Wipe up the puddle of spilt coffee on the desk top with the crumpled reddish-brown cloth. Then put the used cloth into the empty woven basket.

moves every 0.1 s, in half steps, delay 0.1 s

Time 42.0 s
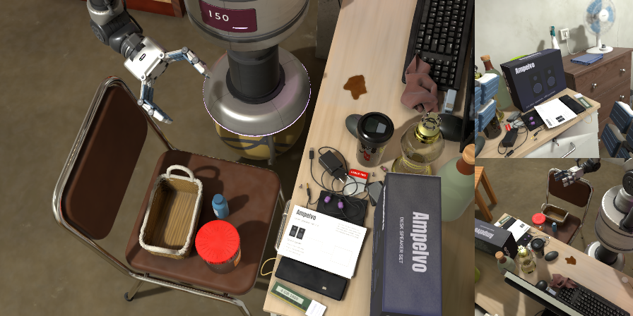C564 R455790429568509427430540440120e422703485

hold
R512502503501498503500
R529504509501494507500
R560508518501488513500
R587512526500482520500
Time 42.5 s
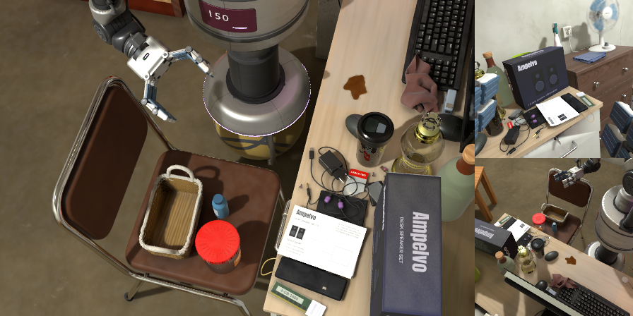C564 R458791430569512429431539439120e423703484

R609516531500476524500
R616518535501474527500
R620518536503474528500
R620518536503474528500
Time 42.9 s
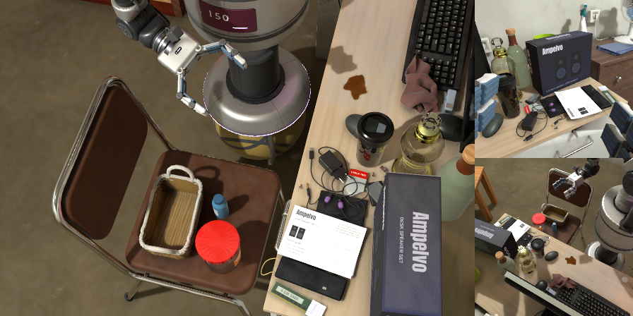C564 R478794436576523439435528429120e431698479

R620518536503474528500
R618518536501474527500
R617518537501474527500
R620518536503474528500
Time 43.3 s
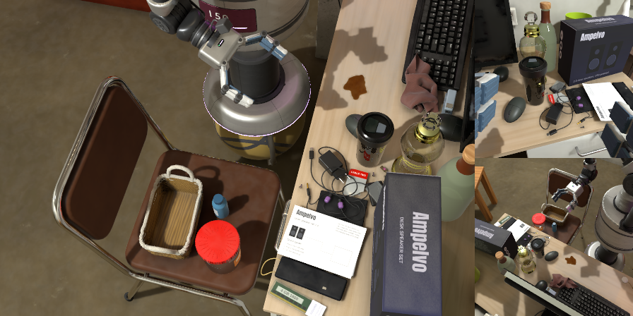C564 R498797442579536451442519421120e447691473

R620518536503474528500
R620518536503474528500
R617516537501474527500
R615516537502474525500
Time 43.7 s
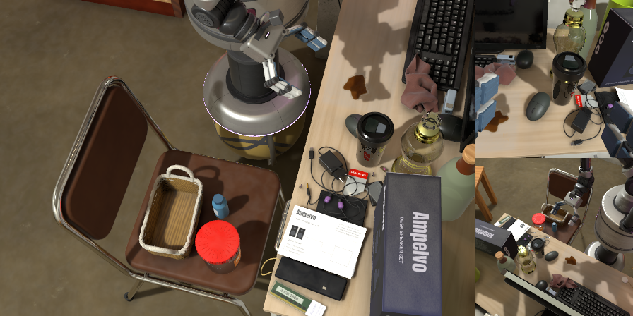C564 R524801450578553467456509411120e470685469

R619516538502474525500
R618516536501474527500
R618516536501474527500
R615516537501474527500
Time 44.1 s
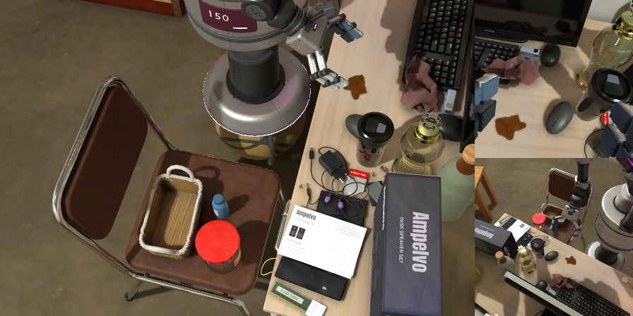C564 R546804457572567480470503405120e496680475

R615516537501476527500
R612516533501476527500
R594512529501480522500
R568508520502484516500
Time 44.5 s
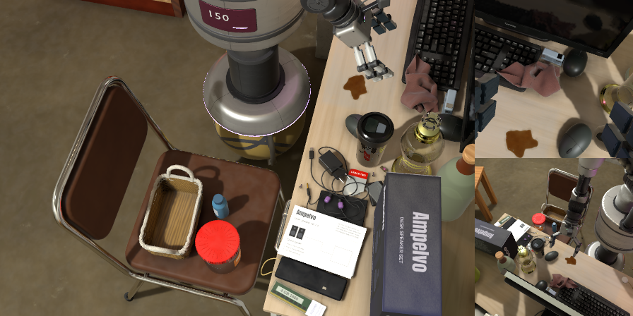C564 R566807463562577490484500401120e515678486

R538504513
R515502505501496503500
hold
hold
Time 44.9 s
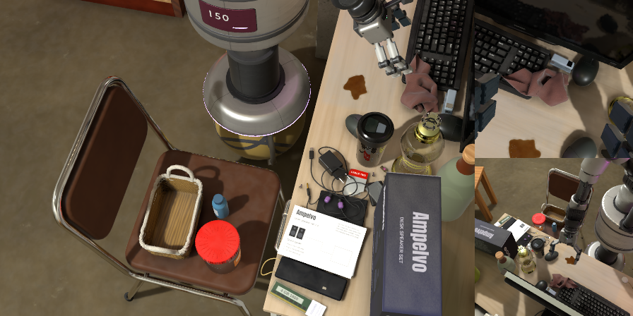C564 R575808466557582495491500400120e521678490

hold
hold
R504514495500500500495
R510530492500500500483
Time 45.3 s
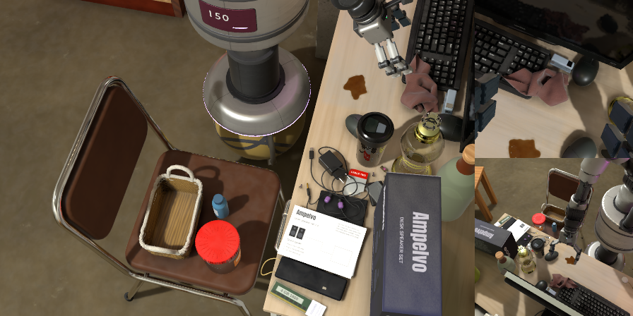C564 R575808466557582495491500400120e521678490

R520554485
R526568481500502500475
R528578477
R528576477500502500485
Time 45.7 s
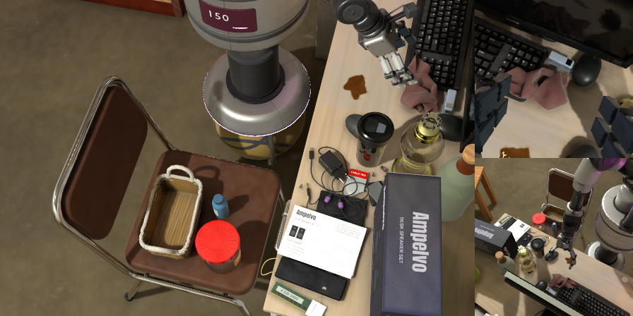C564 R579819463557582495491500400096e526686485

R522562481
R517542488
R507520494
R503508499
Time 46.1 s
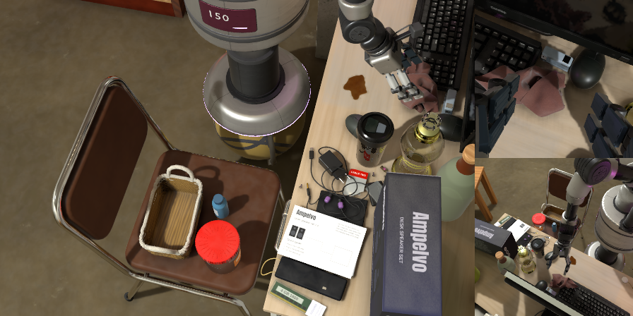C564 R583830460557582495490501400086e533697479

hold
R500500500
hold
R503506499500500500495
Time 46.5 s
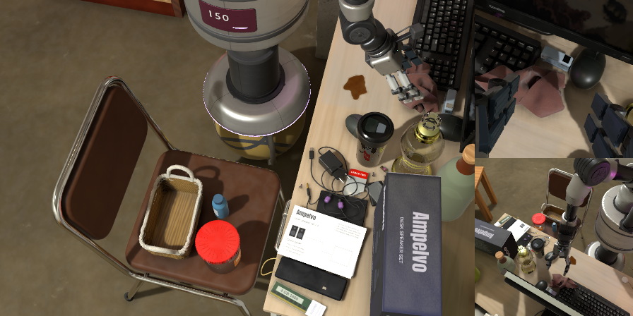C564 R583830460557582495490500400086e533698478

R507520499
R514540498500500500485
R519558497
R520560496498500499491
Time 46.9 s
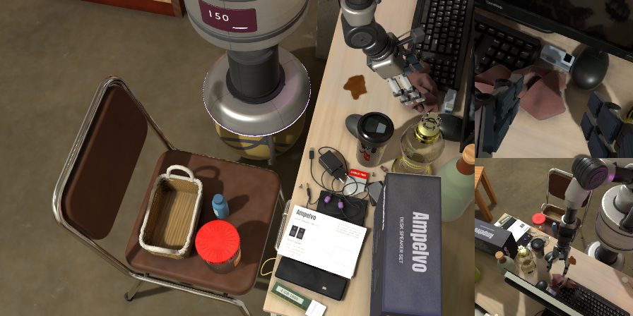C564 R585835460557582495490500400074e535701477

R514552498
R510542498
R507536499
R505534498
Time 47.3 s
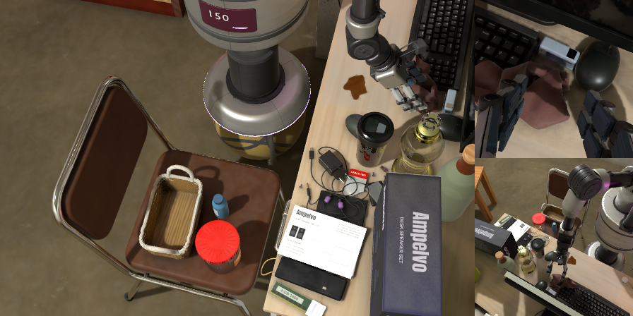C564 R587845459557582494490500400069e539711475

R504532500
R502524501
R502512501
R500504500500502500460
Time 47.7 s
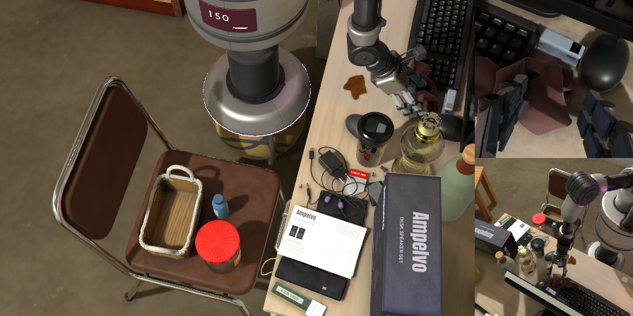C564 R588850459557582494490500400069e541717474

R500504500500502500460
R500504500500500500460
R500504500500500500460
R501500498500500500460
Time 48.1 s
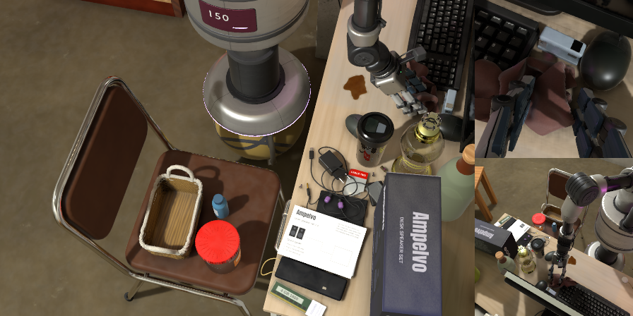C564 R588851459557582494490500401049e541718474

R500500500500500500490
R500500500500500500490
R500500500500500500490
R500500500500500500490
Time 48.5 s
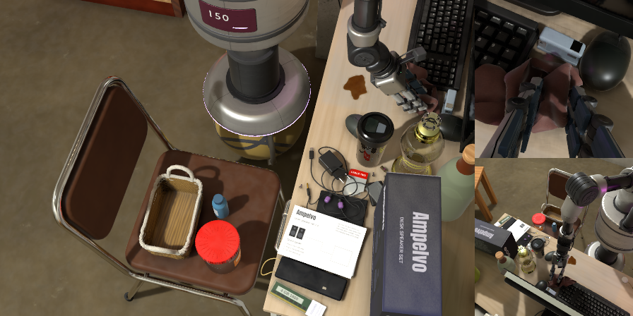C564 R588851459557582494490500401033e541718474

R500500500500500500490
R500500500500500500490
R500500500500500500490
R500500500500500500491
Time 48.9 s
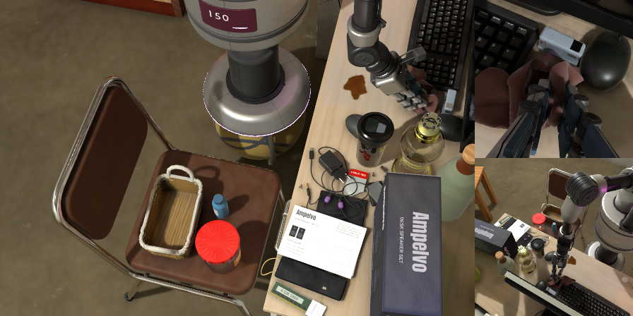C564 R588851459557582494490500401014e541718474

R500500500500500500493
R500500500500500500495
hold
hold
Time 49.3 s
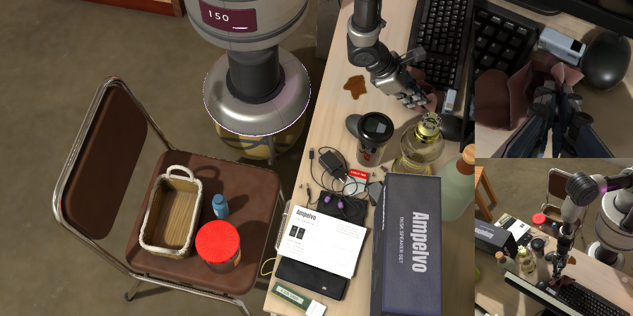C564 R588851459557582494490500401005e541718474

R499486502
R497468501500500500490
R494442504
R488428508
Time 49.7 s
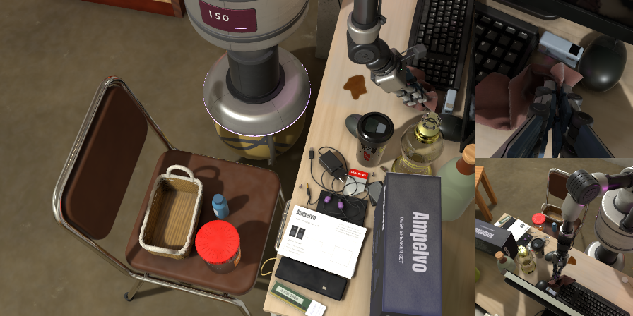C564 R588847460557582494490500401004e541715474

R475424517500504500500
R459434528501508498500
R437464542500512496500
R422494551500514496500
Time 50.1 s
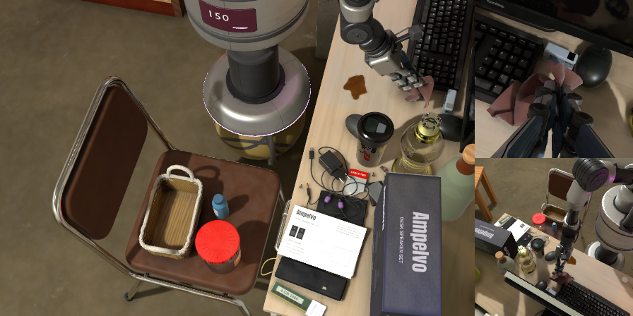C564 R582834463557581492486500401004e536702478

R420522552500512496500
R427536544499508497500
R446538533
R464530521
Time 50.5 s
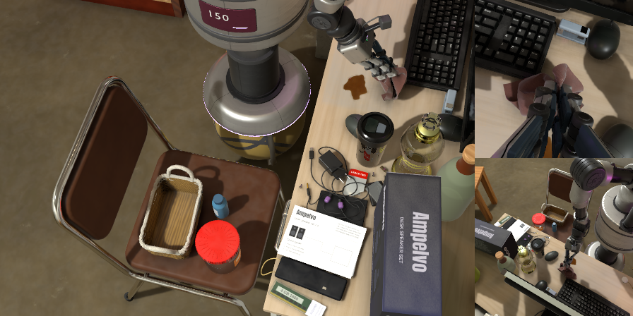C564 R568837472559580487480500402004e535703476

R482516510
hold
hold
hold
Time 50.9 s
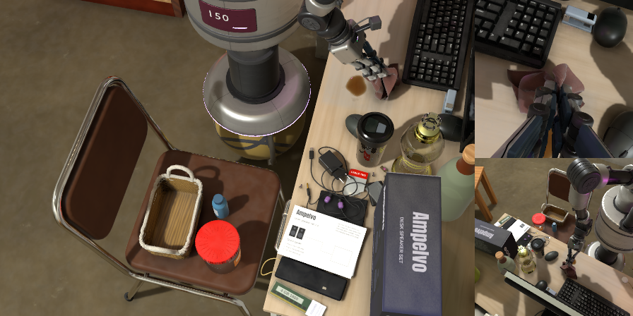C564 R564840474559580487479500402004e535708473

hold
hold
hold
hold
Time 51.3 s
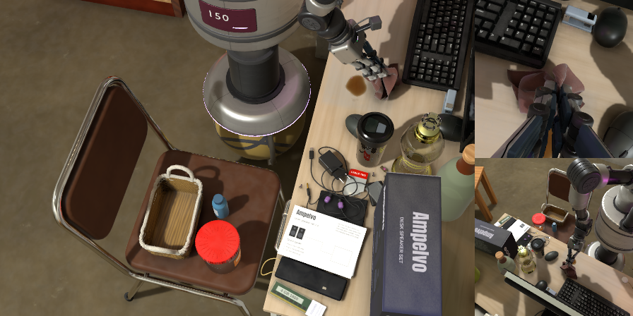C564 R565840474559580487479500402004e535708473

hold
hold
hold
hold
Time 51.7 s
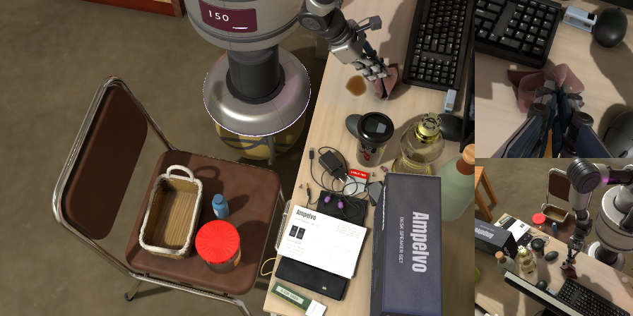C564 R565840474559580487479500402004e535708473

R495518502
R488536503
R484550506
R486548507
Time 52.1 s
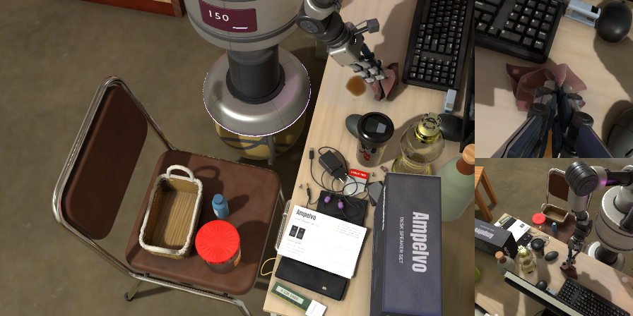C564 R563844474559580487480500402004e535711471

R490540513
R492528518
R492514527
R487506534
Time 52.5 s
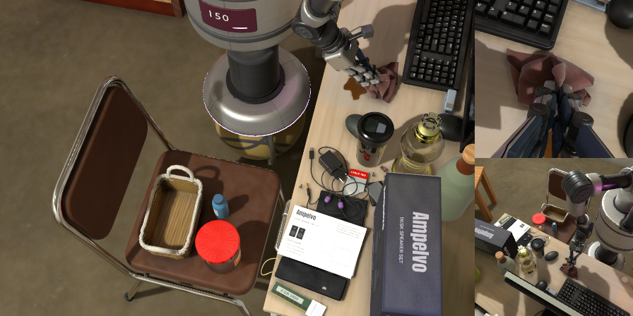C564 R561851477559580487479500402004e537720469

R477502531
R468502523502500501500
R462502507
R459502493
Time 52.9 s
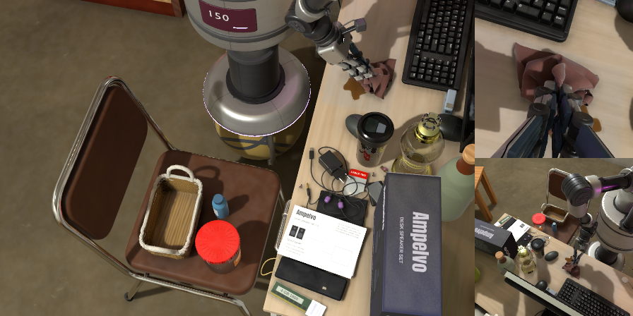C564 R558852482559580487479499402004e538723468

R463502479
R469500471
R476500465
R484500462
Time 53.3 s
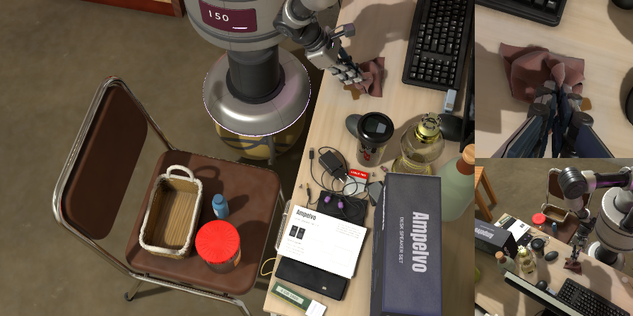C564 R551852479559580488479500402004e529724462

R492500459
R499500458
R511500461
R521500468
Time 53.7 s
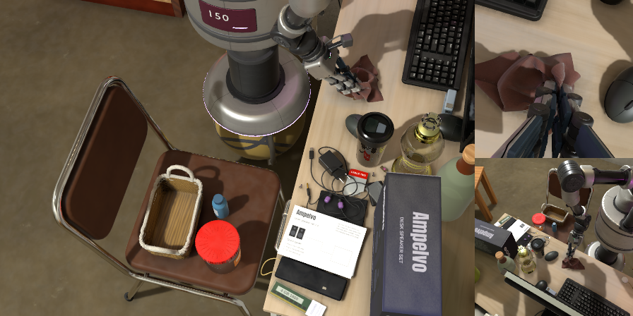C564 R549852471559580488479500402004e522722459

R531500481
R537500495
R538500508
R535500520
